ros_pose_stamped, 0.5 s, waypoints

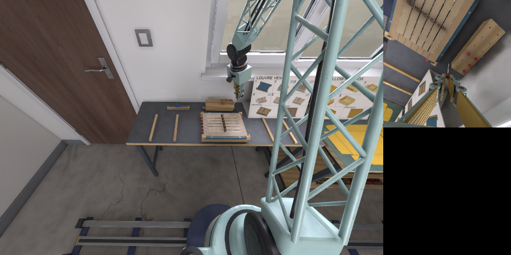R 802 -124 158, 15 -31 -94, 90 44 0, 11. Base. Head 0 50. Camera 57 210 707, 64 0 -77, 0 -100 0
pose: {position: {x: 0.8021, y: -0.1236, z: 0.1578}, orientation: {x: 0.522, y: 0.834, z: -0.093, w: 0.150}}
gripper: {position: 0.0106}
base: {forward: 0.0000, left: 0.0000, turn_left: 0.000}
head: {pan: 0.000, tilt: 0.877}

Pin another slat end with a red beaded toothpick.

pose: {position: {x: 0.7520, y: -0.1926, z: 0.1294}, orientation: {x: 0.620, y: 0.781, z: 0.044, w: -0.064}}
gripper: {position: 0.0000}
base: {forward: 0.0000, left: -0.0001, turn_left: 0.000}
